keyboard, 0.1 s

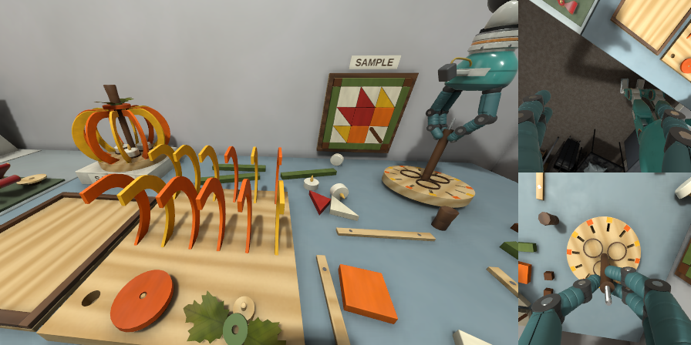R 415 106 374, 1 100 0, -18 0 98, 5, tips 0 -12 145, 12 8 146, -12 10 147. L -417 -82 -76, 0 100 0, 90 0 43, 126, tips 0 75 145, 12 -74 147, -12 -74 147. Base. Head -25 29. Camera 235, 0 48 88, 100 0 0

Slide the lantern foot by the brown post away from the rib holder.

R> d5 f1 s2 e4 x5 thumb 0 1 0 index 0 -2 0 middle 0 -1 0
